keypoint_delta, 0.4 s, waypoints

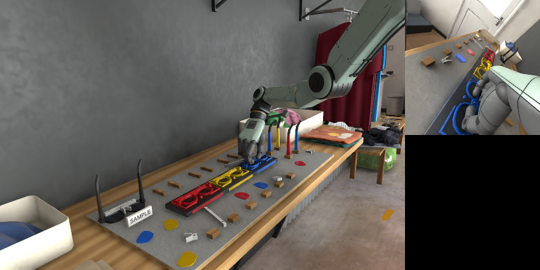R 177 407 1081, 0 100 0, -61 0 -79, 15, tips 23 32 129, 23 80 131, 8 52 89, -14 49 80. Base. Camera 436, -1 26 97, 100 5 0

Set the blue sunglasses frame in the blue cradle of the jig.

R497474503514499501506500490t500496500i500505500m500500500r500500500 B500500500
